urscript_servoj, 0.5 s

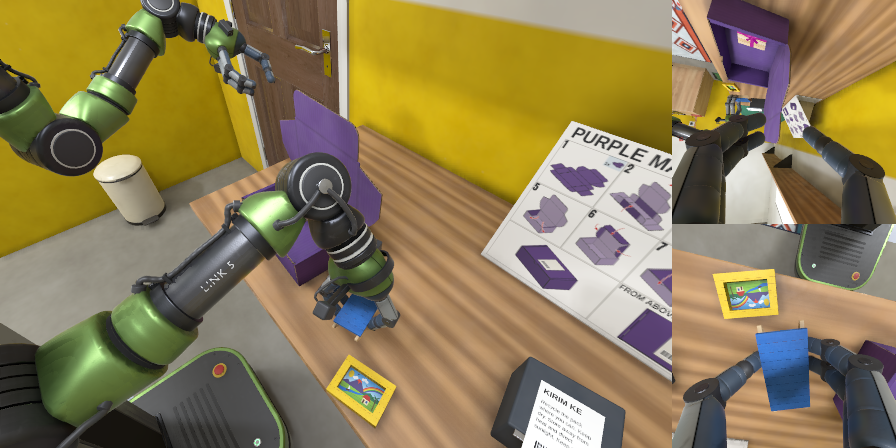R joints -2 -11 118 -38 -94 -112, 415 -272 921, -1 1 -100, -30 96 2, 39, tips 0 -28 145, 12 28 147, -12 29 146. L joints 25 6 114 52 -78 -162, 558 221 1102, 17 -81 -56, 98 21 0, 40, tips 0 29 146, 12 -28 147, -12 -28 147. Torso joints 716. Base. Camera 247 -448 1371, 42 56 -71, 78 -63 -3
servoj([-0.0427, -0.1926, 2.0643, -0.6579, -1.6423, -1.9533]) # right
rq_move(175) # right
set_thumb([0.000, -0.028, 0.145]) # right
set_index([0.012, 0.028, 0.147]) # right
set_middle([-0.012, 0.029, 0.146]) # right
servoj([0.4384, 0.1093, 1.9917, 0.9023, -1.3600, -2.8305]) # left
rq_move(174) # left
set_thumb([0.000, 0.029, 0.146]) # left
set_index([0.012, -0.028, 0.147]) # left
set_middle([-0.012, -0.028, 0.147]) # left
set_torso([0.716])
set_base([0.000, 0.000, 0.0000])

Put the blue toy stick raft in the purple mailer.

servoj([-0.4027, -0.1006, 2.0386, -0.4766, -1.4200, -2.3852]) # right
rq_move(206) # right
set_thumb([0.000, -0.019, 0.143]) # right
set_index([0.012, 0.019, 0.145]) # right
set_middle([-0.012, 0.020, 0.145]) # right
set_thumb([0.000, 0.030, 0.145]) # left
